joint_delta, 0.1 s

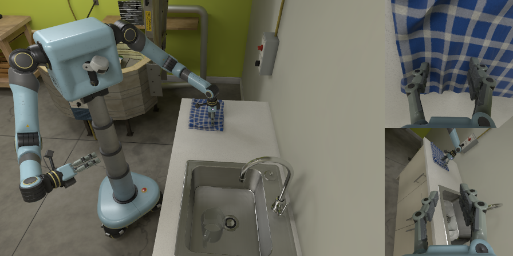R joints 31 23 73 101 -111 48, 474 -208 1243, -19 95 -25, 55 32 77, 41. L joints 1 43 70 43 -74 36, 347 578 921, 3 4 -100, -77 64 1, 71. Torso joints 696. Camera 1243 -339 2031, -56 47 -68, 65 76 -1

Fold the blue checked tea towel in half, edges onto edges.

R501500499500500500500 L500499496497501498506
